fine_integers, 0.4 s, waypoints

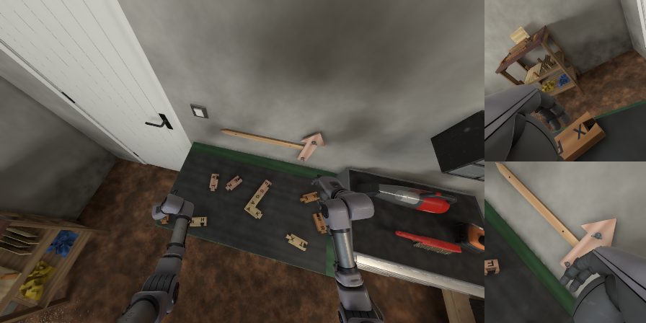R 430 -330 1151, 0 0 -100, 100 0 0, 65, tips 15 6 124, 24 87 126, 5 87 125, -11 40 66, -27 37 60. L 388 412 936, 0 0 -100, 7 -100 0, 65, tips 15 -7 124, 24 -87 125, 5 -87 125, -11 -40 66, -27 -38 59. Base. Head 0 63. Camera 223 0 1847, 45 0 -89, 0 -100 0
42982,-32971,115089,22187,22241,27,6536,1463,650,12442,2412,8687,12573,500,8685,12538,-1131,4010,6566,-2702,3749,5952,38762,41222,93562,31351,1150,-27,6540,1513,-657,12433,2413,-8681,12547,500,-8712,12529,-1132,-4017,6579,-2710,-3786,5926,0,0,0,-13,10992

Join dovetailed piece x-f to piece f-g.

42952,-33035,115105,22182,22241,68,6532,1480,632,12441,2420,8705,12573,500,8668,12539,-1140,4008,6576,-2719,3750,5935,38708,41151,93550,31372,1156,-87,6547,1525,-663,12435,2420,-8699,12547,500,-8742,12530,-1153,-4005,6545,-2737,-3780,5935,-53,775,482,-5,10993
